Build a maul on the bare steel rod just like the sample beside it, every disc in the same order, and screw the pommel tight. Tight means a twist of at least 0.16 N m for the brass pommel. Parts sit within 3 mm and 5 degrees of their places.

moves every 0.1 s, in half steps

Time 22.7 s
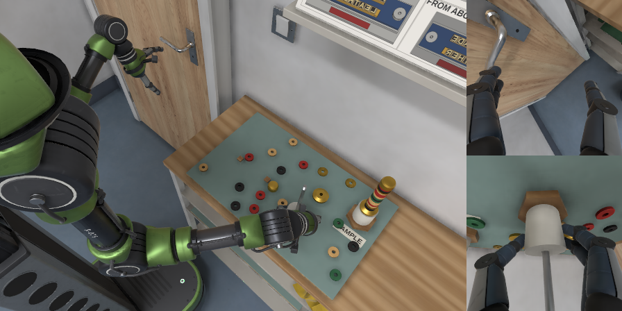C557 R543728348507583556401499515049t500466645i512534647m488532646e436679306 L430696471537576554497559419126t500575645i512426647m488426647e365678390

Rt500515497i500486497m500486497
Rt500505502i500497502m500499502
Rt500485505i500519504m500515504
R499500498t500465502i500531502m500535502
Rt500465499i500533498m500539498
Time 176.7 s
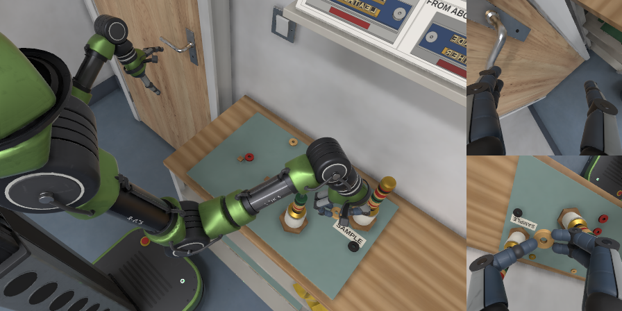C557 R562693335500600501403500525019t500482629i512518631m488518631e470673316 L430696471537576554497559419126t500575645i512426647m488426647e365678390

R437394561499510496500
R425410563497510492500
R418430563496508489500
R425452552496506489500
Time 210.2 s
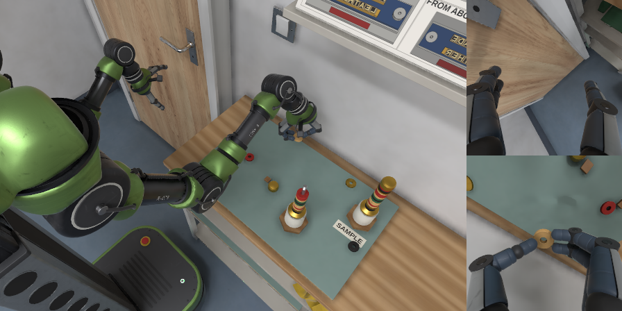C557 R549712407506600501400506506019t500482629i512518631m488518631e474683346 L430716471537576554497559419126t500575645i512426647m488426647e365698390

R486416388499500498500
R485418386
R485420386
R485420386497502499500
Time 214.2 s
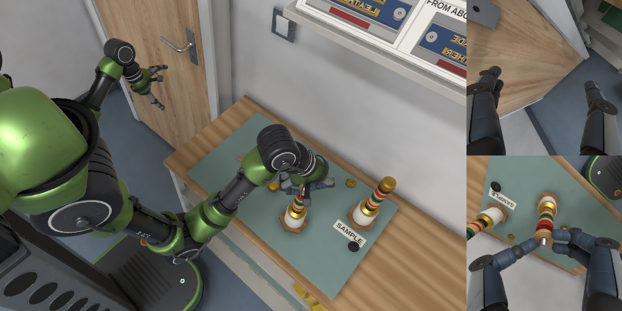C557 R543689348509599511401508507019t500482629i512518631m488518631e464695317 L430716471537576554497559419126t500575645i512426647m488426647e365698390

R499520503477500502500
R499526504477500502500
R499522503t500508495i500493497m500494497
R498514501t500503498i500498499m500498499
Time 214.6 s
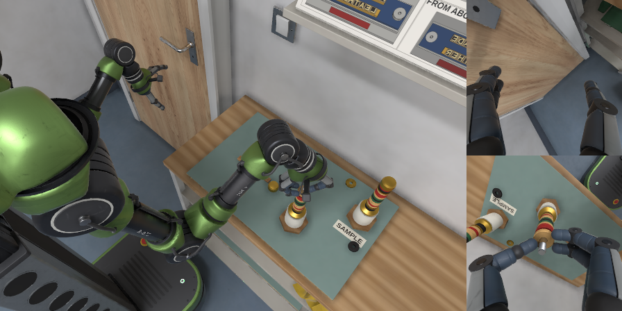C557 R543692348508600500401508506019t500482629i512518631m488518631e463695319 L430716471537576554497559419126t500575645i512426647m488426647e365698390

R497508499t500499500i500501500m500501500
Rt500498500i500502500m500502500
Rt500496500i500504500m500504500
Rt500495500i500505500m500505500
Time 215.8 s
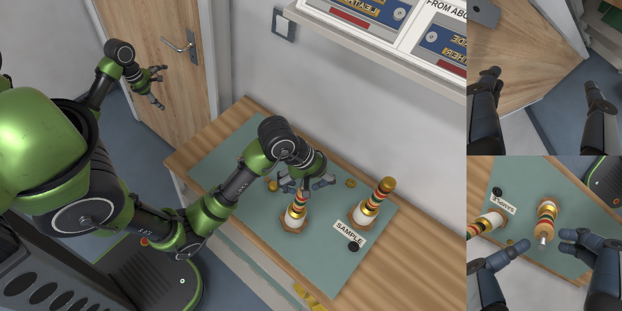C557 R543692351508600500401508507039t500472630i512528631m488527631e465694320 L430716470537576554497559419126t500575645i512426647m488426647e365698390

R533518563498508501500
R556536563500508500500
R583548560
R600558554501504502500
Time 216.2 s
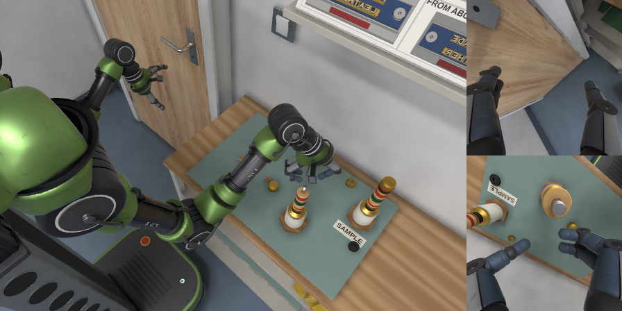C557 R551696361507600498401507512039t500471630i512528631m488528631e470691326 L430716471537576554497559419126t500575645i512426647m488426647e365698390

R610562552
R612566552502502499500
R611566550502504499500
R610568548
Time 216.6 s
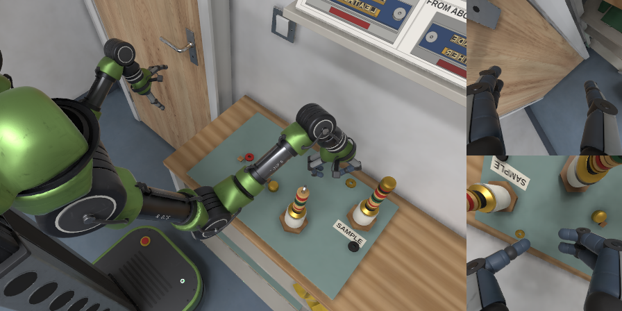C557 R569707370506600498401506513039t500471630i512528631m488528631e481685332 L430716471537576554497559419126t500575645i512426647m488426647e365698390

R612570547
R607574545502502499500
R599576539
R578572529
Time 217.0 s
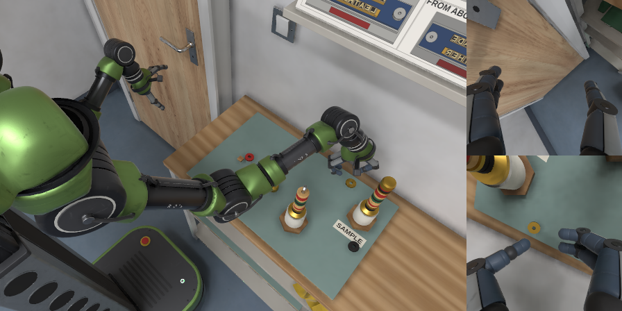C557 R585718377505600498401505515039t500471630i512528631m488528631e493675338 L430716471537576554497559419126t500575645i512426647m488426647e365698390

R554566519
R529552509
R510536503
R502520499
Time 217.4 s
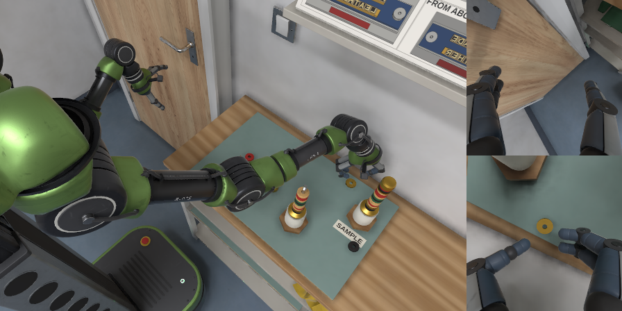C557 R595729381505600499401505515039t500471630i512528631m488528631e499669341 L430716471537576554497559419126t500575645i512426647m488426647e365698390

R497510499502500499500
R497506499
hold
hold
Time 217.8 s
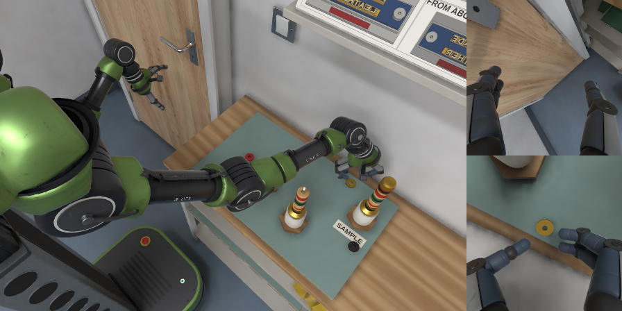C557 R594731381505600499401505515039t500471630i512528631m488528631e499669341 L430716470537576554497559419126t500575645i512426647m488426647e365698390

hold
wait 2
R499516498
R499534498
R499546498
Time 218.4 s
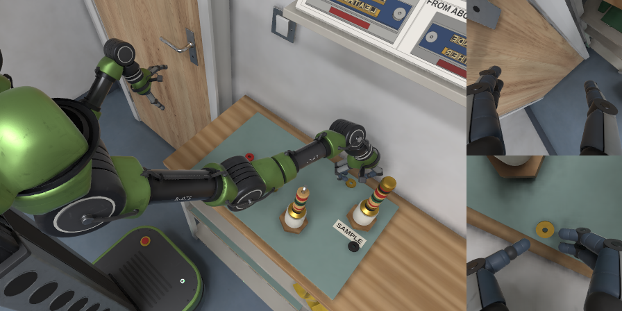C557 R595734381505600499401505515039t500471630i512528631m488528631e500668341 L430716471537576554497559419126t500575645i512426647m488426647e365698390

R497548499t500504500i500495500m500495500
R497538499t500505500
R497528499t500505500i500494500m500494500
R497516499t500505500i500494500m500494500
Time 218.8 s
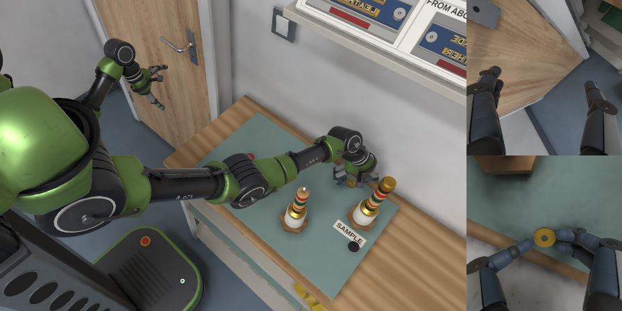C557 R595741381505600499401505515029t500476629i512523631m488522631e501667342 L430716471537576554497559419126t500575645i512426647m488426647e365698390

Rt500505500i500494500m500494500
Rt500505500i500494500m500494500
Rt500505500i500494499m500494499
Rt500503499i500498499m500498499
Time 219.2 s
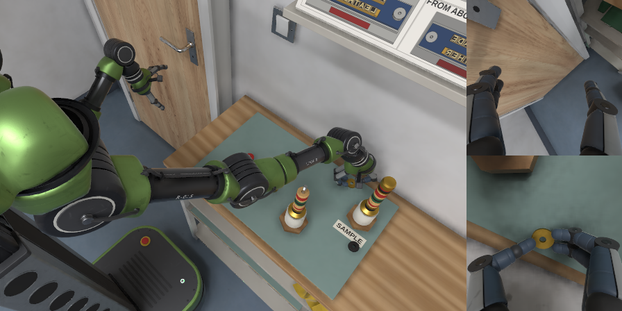C557 R595742381505600499401505515022t500479631i512518632m488518632e501666342 L430716470537576554497559419126t500575645i512426647m488426647e365698390

Rt500508495i500494496m500494496
Rt500513491i500490494m500490494
Rt500515490i500489494m500489494
R497494499t500515491
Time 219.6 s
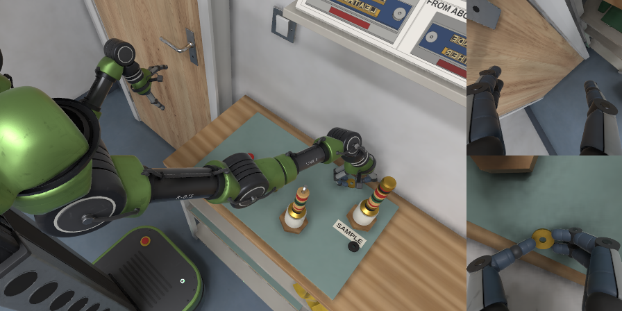C557 R595742381505600499401505515022t500479629i512519631m488518631e501666342 L430716471537576554497559419126t500575645i512426647m488426647e365698390

R497488499
R497474499
R497460499
R496444499
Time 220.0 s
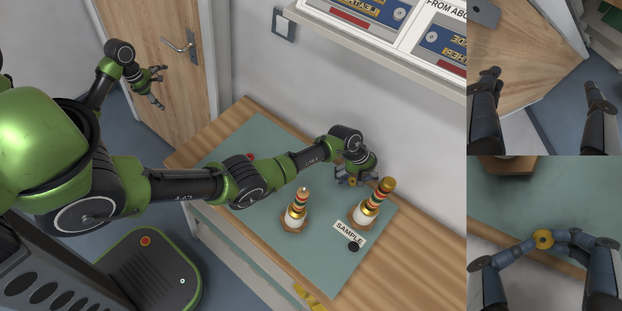C557 R595739381505600500401505515022t500479629i512519631m488518631e501668341 L430716471537576554497559419126t500575645i512426647m488426647e365698390

R493428498
R482420498
R464424496
R442434491
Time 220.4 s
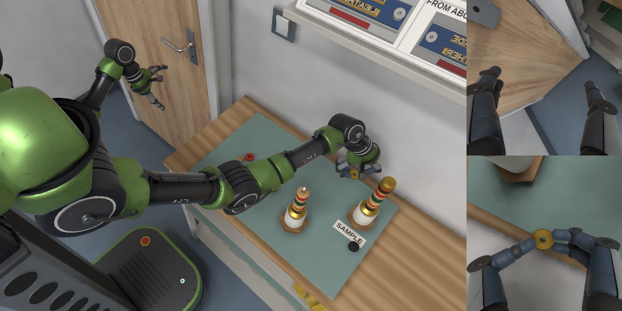C557 R592726381505600500401505515022t500479629i512519631m488518631e497671340 L430716471537576554497559419126t500575645i512426647m488426647e365698390

R414450484
R397460479
R388470476
R401478478
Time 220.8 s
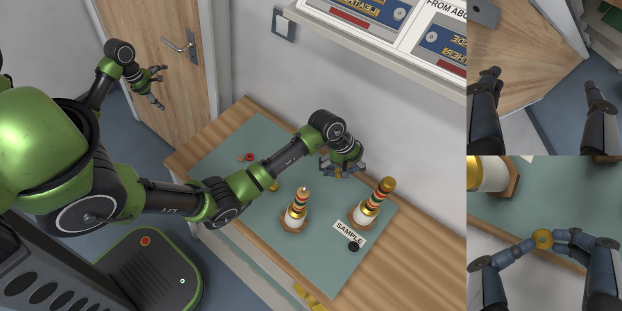C557 R576719377506600500401506515022t500479629i512519631m488518631e485682335 L430716470537576554497559419126t500575645i512426647m488426647e365698390

R422486483
R452490490
hold
R490498497
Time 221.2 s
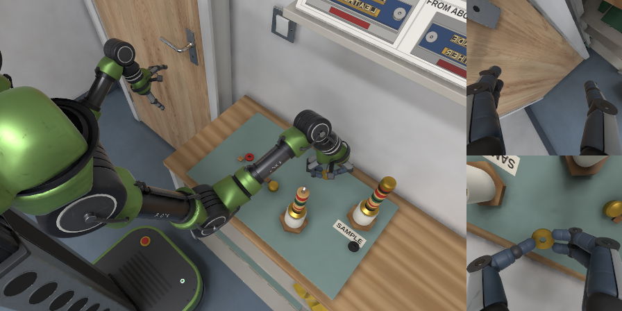C557 R568718376505600500401505515022t500479629i512519631m488518631e478686332 L430716471537576554497559419126t500575645i512426647m488426647e365698390

hold
hold
hold
R497496499
R499490498e503492501 L499492498e501492502
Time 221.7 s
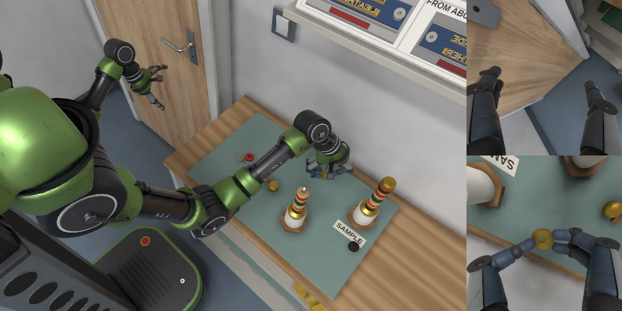C557 R568718376505600499401505515022t500479629i512519631m488518631e478687332 L430716471537576554497559419126t500575645i512426647m488426647e365698390

R500476500e503478501 L499478498e501480502
R500460500e503462501 L500460500e503462503
R497444499e503450503 L497444499e504450505
R497432499e503444503 L497432499e504446505
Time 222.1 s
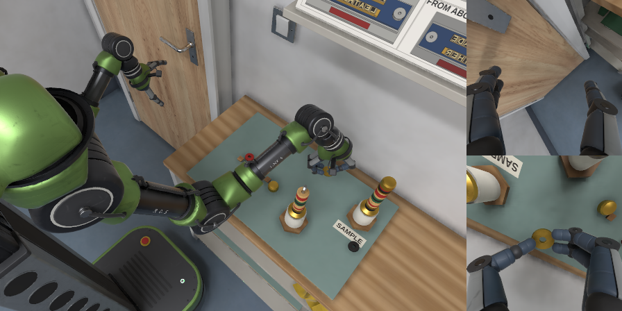C557 R568712376505600499401505515022t500479629i512519631m488518631e478682332 L430710471537576554497559419126t500575645i512426647m488426647e365693390

R497432499e503440503 L497432499e503442503
R497434499e503440503 L497434499e501442504
R497438499e503440501 L497438499e501442502
R497438499e501440502 L497440499e501442502
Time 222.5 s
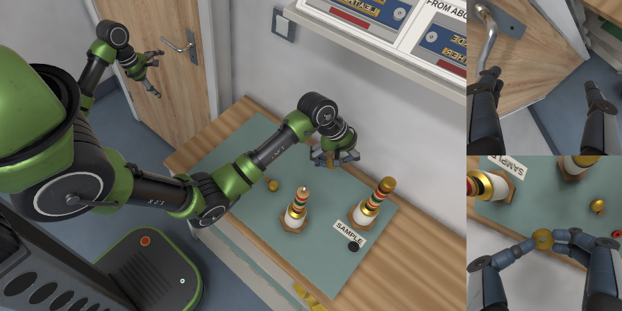C557 R568701376505600499401505515022t500479629i512519631m488518631e478672332 L430699471537576554497559419126t500575645i512426647m488426647e365684390

R497438499e503440501 L497440499e501442502
R497440499e501440502 L497442499e501442502
R499444498e501442502 L497444499e501442502
R499452498e500444500 L499452498e500444500
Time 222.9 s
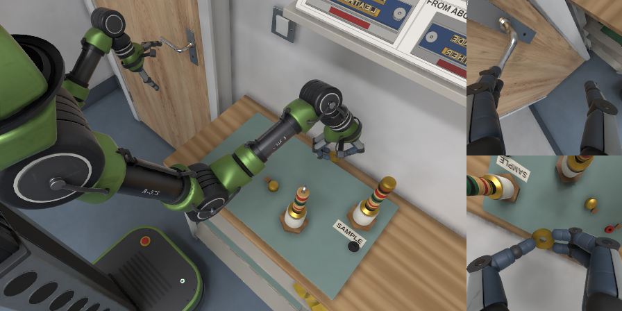C557 R568691376505600499401505515022t500479629i512519631m488518631e478662332 L430689471537576554497559419126t500575645i512426647m488426647e365674390

R499464498e500454500 L499464498e500454500
hold
L497492499
hold
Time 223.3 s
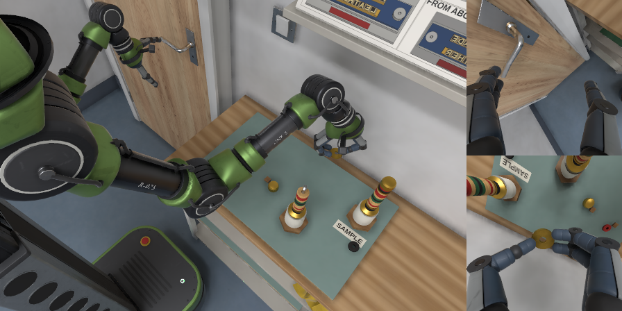C557 R568688375505600499401505515022t500479629i512519631m488518631e478657332 L430686470537576554497559419126t500575645i512426647m488426647e365668390

L498498501
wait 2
R488492491500504500500
R478486480500508500500
R458474460499516498500
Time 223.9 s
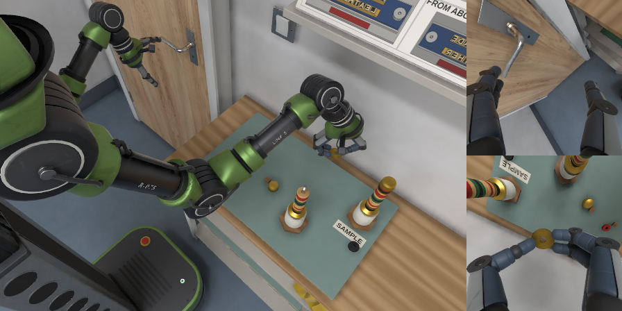C557 R567688375505600499401505516022t500479629i512519631m488518631e477657332 L430686471537576554497559419126t500575645i512426647m488426647e365668390

R441462440499524498500
R424450423500532500500
R414444414500536500500
R414446414500536500500
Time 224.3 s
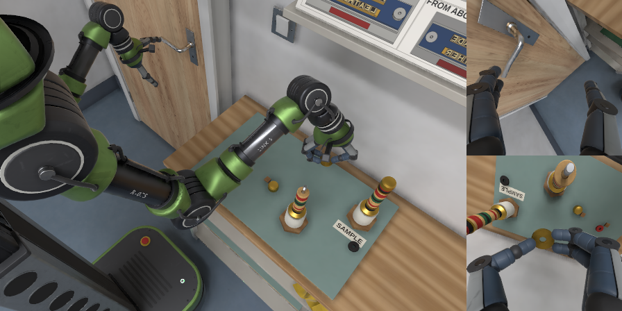C557 R558682365506600499405506529022t500479629i512519631m488518631e470661326 L430686471537576554497559419126t500575645i512426647m488426647e365668390

R421454422498532501500
R440470439499526503500
R459486457499518503500
R479500476
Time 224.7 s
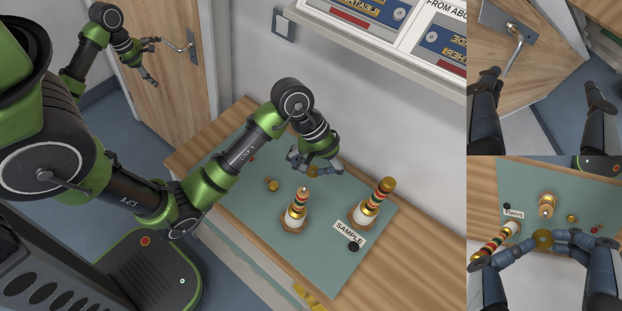C557 R546675353506600498411506545022t500479629i512519631m488518631e464664322 L430686471537576554497559419126t500575645i512426647m488426647e365668390

R490508489
R497510497
R497508499
R497504499
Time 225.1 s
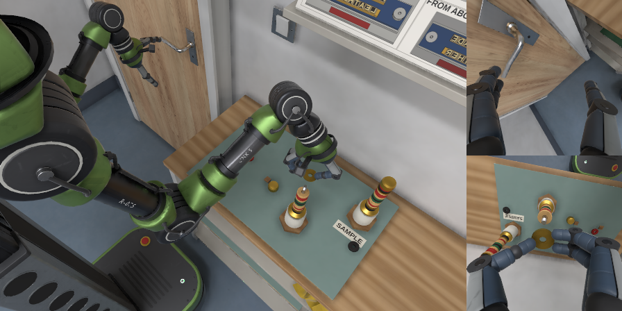C557 R544676351505600498412505548022t500479629i512519631m488518631e463665321 L430686471537576554497559419126t500575645i512426647m488426647e365668390

R497502499
hold
hold
hold
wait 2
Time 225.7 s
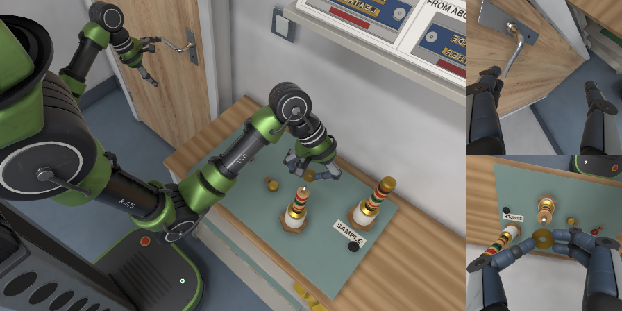C557 R544677351505600497412505548022t500479629i512519631m488518631e463665321 L430686471537576554497559419126t500575645i512426647m488426647e365668390

R491514486
R486526478
R486534478
R491528486
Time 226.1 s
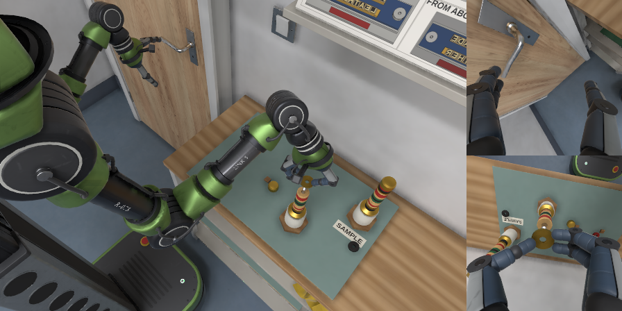C557 R543681349505600497412505548022t500479629i512519631m488518631e460666319 L430686471537576554497559419126t500575645i512426647m488426647e365668390

R495524493
R497520499502500499500
R497518499509500495500
R497514497518500490500
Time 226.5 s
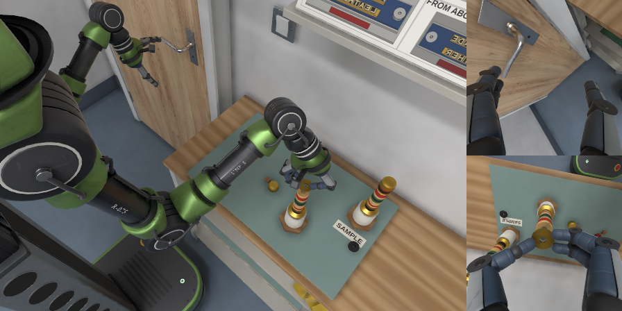C557 R543685348506600500412505548022t500479629i512519631m488518631e457666317 L430686471537576554497559419126t500575645i512426647m488426647e365668390

R496512495523500488500
R495510493525500487500
R496516495518500490500
R497524497511500494500
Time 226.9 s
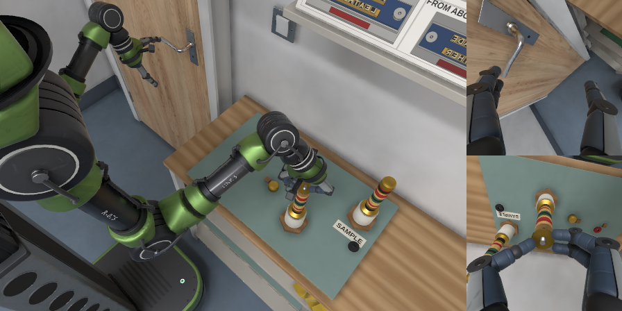C557 R543687348513598512413505549022t500479629i512519631m488518631e451668313 L430686470537576554497559419126t500575645i512426647m488426647e365668390

R498520501
hold
hold
hold
hold
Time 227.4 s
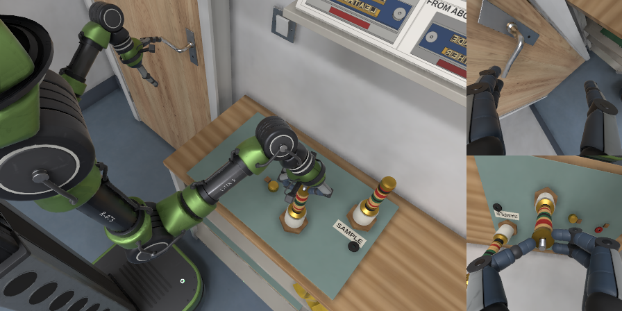C557 R543689348513598513413505549022t500479629i512519631m488518631e449668312 L430686471537576554497559419126t500575645i512426647m488426647e365668390

R499502498491500505500
R500508500484500508500
R501512502477500512500
R501514504475500513500t500512494i500491496m500491496
